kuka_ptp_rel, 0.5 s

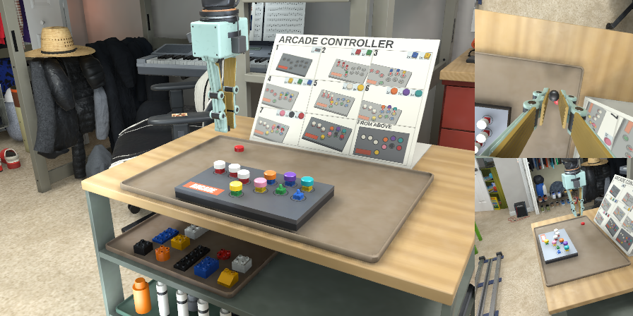R joints -22 62 69 0 48 -68, 943 365 84, 1 0 -100, 100 -1 1, 23. Torso joints 150. Camera 35 -286 418, 77 53 -36, 55 -83 -4

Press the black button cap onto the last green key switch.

PTP_REL {A1 4.09, A2 -7.50, A3 18.34, A4 -0.03, A5 -10.83, A6 -4.07}
GRIP(0.2)
